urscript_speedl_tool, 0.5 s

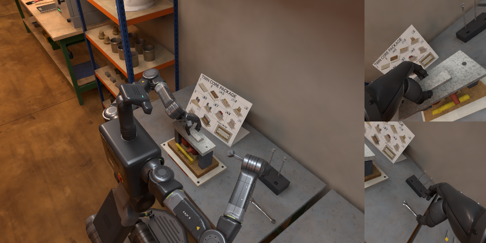R 304 1022 731, 0 100 0, 61 0 79, 50, tips 15 14 124, 23 79 126, 6 80 126, -10 40 66, -22 39 59. L 54 1113 1091, 1 100 -1, -81 0 -58, 34, tips 15 -23 124, 23 -71 125, 6 -71 125, -10 -43 55, -22 -42 51. Base. Camera 2185, 0 69 72, 100 0 0

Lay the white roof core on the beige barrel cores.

speedl(in_tool([0.000, 0.000, 0.000, 0.00, 0.00, 0.00]), a=5) # right
rq_move(122) # right
set_thumb([0.000, 0.000, 0.000]) # right
set_index([0.000, 0.000, 0.000]) # right
set_middle([0.000, 0.000, 0.000]) # right
set_ring([0.000, 0.000, 0.000]) # right
set_little([0.000, 0.000, 0.000]) # right
speedl(in_tool([-0.001, 0.000, 0.023, 0.00, 0.02, 0.00]), a=5) # left
rq_move(205) # left
set_thumb([0.000, 0.000, 0.000]) # left
set_index([0.000, 0.000, 0.000]) # left
set_middle([0.000, 0.000, 0.000]) # left
set_ring([0.000, 0.000, 0.000]) # left
set_little([0.000, 0.000, 0.000]) # left
set_base([0.000, 0.000, 0.000])
